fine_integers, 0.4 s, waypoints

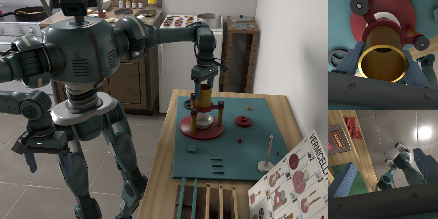R 405 -312 1013, 0 -1 -100, -72 -69 1, 96. L 366 337 1027, 0 0 -100, 8 -100 0, 62. Base. Camera 1151 -480 1608, -68 53 -50, 62 78 -1
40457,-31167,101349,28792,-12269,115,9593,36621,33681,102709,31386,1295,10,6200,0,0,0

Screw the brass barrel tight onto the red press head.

40443,-31195,101324,28796,-12271,119,9593,36532,33622,102908,30332,-7971,-107,7700,-2,2,2
